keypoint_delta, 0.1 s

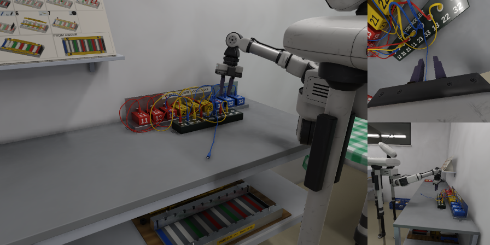R 184 342 1265, -16 98 -11, 98 17 9, 24. Base. Camera 511, 0 36 93, 100 0 0

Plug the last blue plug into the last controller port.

R481513459502493468503492461
